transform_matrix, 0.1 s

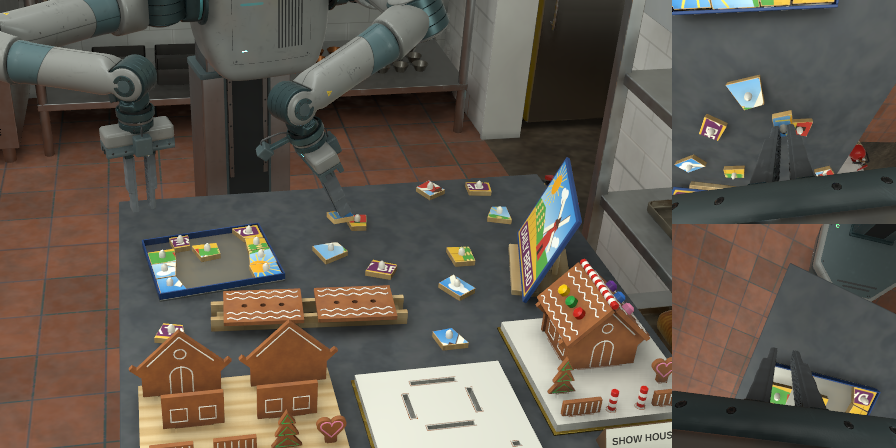R 468 -391 75, 0 0 -100, -5 100 0, 22. L 606 -33 71, -2 41 -91, -100 -3 1, 11. Base. Camera 2128 -719 1048, -78 35 -52, 39 92 3
right matrix: -0.999 -0.052 0.002 0.468 -0.052 0.999 0.001 -0.391 -0.002 0.001 -1.000 0.075; gripper: 0.022
left matrix: 0.020 -1.000 -0.018 0.606 -0.913 -0.025 0.407 -0.033 -0.408 0.008 -0.913 0.071; gripper: 0.011
base: 0.000 0.000 0.000

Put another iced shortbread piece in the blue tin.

right matrix: -0.999 -0.052 0.001 0.453 -0.052 0.999 0.001 -0.402 -0.001 0.001 -1.000 0.077
left matrix: -0.485 -0.848 0.216 0.630 -0.774 0.531 0.346 -0.116 -0.407 0.001 -0.913 0.070; gripper: 0.009
